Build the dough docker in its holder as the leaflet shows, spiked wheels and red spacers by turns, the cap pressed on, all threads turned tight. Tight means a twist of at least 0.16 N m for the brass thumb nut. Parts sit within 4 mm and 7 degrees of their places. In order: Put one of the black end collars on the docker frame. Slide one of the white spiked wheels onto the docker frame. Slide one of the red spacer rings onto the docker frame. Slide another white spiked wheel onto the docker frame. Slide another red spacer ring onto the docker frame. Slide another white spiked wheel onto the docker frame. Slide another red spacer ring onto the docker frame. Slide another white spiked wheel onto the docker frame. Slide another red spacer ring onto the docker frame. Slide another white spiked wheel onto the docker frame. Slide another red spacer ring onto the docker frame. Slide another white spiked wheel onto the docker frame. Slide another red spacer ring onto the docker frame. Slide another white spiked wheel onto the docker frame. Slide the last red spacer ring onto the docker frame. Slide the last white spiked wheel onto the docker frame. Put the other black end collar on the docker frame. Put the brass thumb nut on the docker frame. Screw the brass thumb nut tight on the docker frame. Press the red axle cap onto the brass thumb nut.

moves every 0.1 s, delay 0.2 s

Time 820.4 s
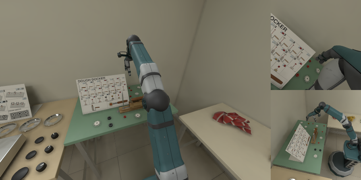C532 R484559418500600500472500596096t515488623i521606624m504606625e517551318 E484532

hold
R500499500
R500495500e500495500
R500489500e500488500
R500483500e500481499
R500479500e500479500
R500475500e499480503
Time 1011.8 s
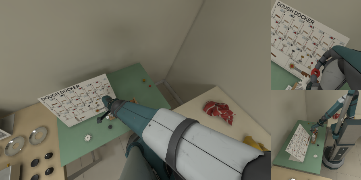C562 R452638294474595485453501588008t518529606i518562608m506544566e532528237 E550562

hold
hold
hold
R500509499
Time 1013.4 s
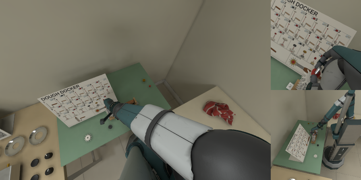C562 R452649295473595486453500588008t517530606i518562608m506544566e524532243 E550562

Ri500499500
Rt500499500i500501500m500500499
R500500500t500496500i500503500m500500499
Rt500494502i500505500
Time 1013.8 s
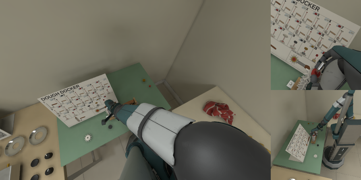C562 R452653294473595485453500588008t517530606i518562608m506544566e522533245 E550562

Rt499496500
Rt499500500i499504500m500500503
Rt500501499i499502499m500500506
Rm500500506
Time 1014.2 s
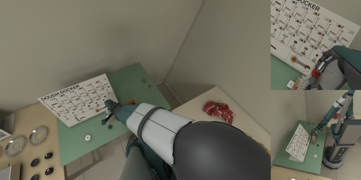C562 R452653294473595486453500588016t517524607i518567608m506544566e522533245 E550562

Rm500500505
hold
Rm500500502
hold
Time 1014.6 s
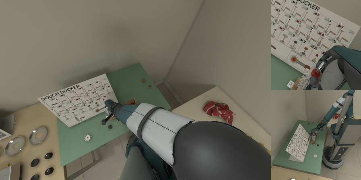C562 R452653295473595486453500588016t517525606i517569608m506544572e522533245 E550562

R501498500
R502491501
R506483503500501500500
R520478510500505500500
R533476518500509500500
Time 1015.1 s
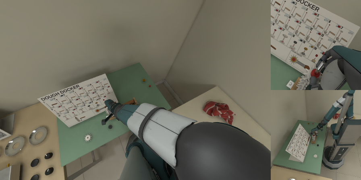C562 R452651295473595486453500588016t517525606i517569608m506544574e525532243 E550562

R541473523500511500500
R541470524500511499500
R540469524500511499500
R537471523500510499500
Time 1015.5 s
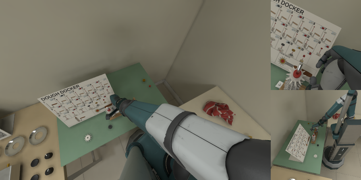C562 R465641302471595489465500593016t517525606i517569608m506544574e537528236 E550562

R529477518500508500500
R520484513500506500500
R512492508
hold
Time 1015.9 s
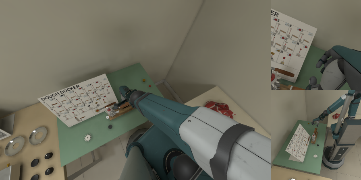C562 R477631309470595493476500597016t517525606i517569608m506544574e543526231 E550562

hold
hold
hold
B499500504
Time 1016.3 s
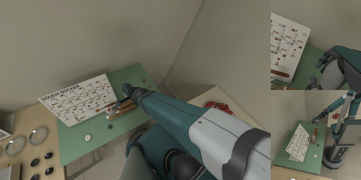C562 R480629311471595493479500598016t517525606i517569608m506544574e544526229 E550562

B498500511
B496500521
R499500499 B494500530
B492500538
B490500545
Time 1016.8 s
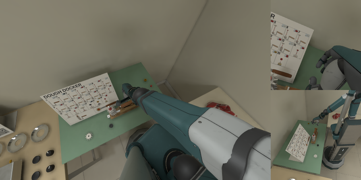C562 R480629311470595493479500598016t517525606i517569608m506544574e544526229 E550562

B489499552
B487499559
B486499566
R499499499 B485499571
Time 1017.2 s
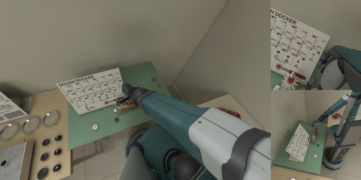C562 R480629311470595493479500598016t517525606i517569608m506544574e544526229 E550562

B484499576
B483499579
B482499583
B482499586
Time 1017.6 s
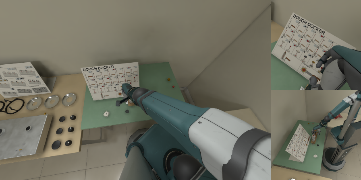C562 R479628311470595493478500598016t517525606i517569608m506544574e543526229 E550562

B482498587
B481498588
B481498587
B482498585
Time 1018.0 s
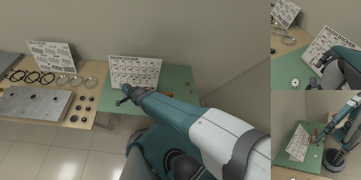C562 R479628311470595493478500598016t517525606i517569608m506544574e543526229 E550562

B482498584
B483499580
B483499576
B484499573
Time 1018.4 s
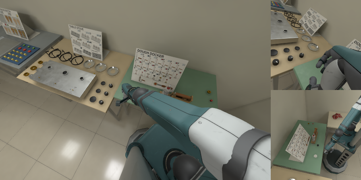C562 R479628311470595493478500598016t517525606i517569608m506544574e543526229 E550562

B485499569
B487499562
R501500500 B489499556
B490499548
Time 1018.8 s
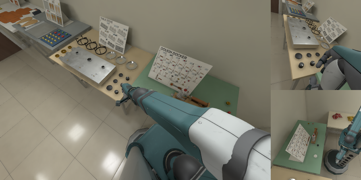C562 R479628311471595493478500598016t517525606i517569608m506544574e544526229 E550562

B492499541
B493499532
R501500500 B495499524
B497499515
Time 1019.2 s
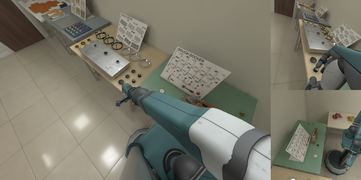C562 R480628311471595493478500598016t517525606i517569608m506544574e544526229 E550562

R501500501500500500500 B499499507
hold
hold
hold
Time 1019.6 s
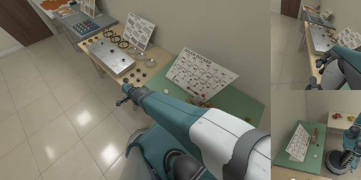C562 R480629311471595493479500598016t517525606i517569608m506544574e544526229 E550562

B500500500
E486498
E459492
E424485
E391478
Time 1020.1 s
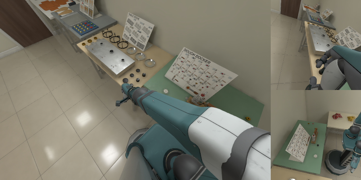C562 R476629310471595492474500597016t517525606i517569608m506544574e545526231 E547562

E367473
E355470
E357471
E374474
